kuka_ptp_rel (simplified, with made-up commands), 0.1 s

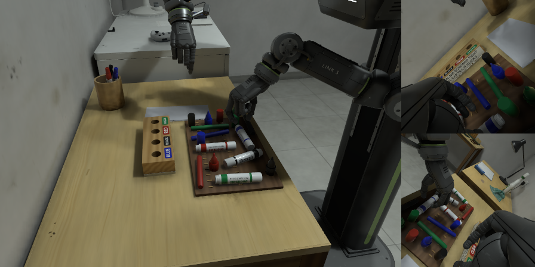R joints 82 45 -98 102 107 -48 -44, 466 -88 914, 0 0 -100, 0 100 0, 11, tips 13 23 105, 13 56 105, 5 37 63, -8 34 55, -18 33 50. L joints -18 -7 -33 126 -35 -81 25, 349 36 814, 0 3 -100, -100 -7 0, 25, tips 13 -21 105, 20 -58 106, 5 -58 105, -8 -34 55, -18 -33 50. Torso joints 737. Base. Camera 555 682 1195, -13 -83 -54, -99 16 -1

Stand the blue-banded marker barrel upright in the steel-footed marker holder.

R: GRIP(11.3)
L: PTP_REL {A1 -0.08, A2 0.15, A3 0.13, A4 -0.42, A5 0.10, A6 0.50, A7 0.27}
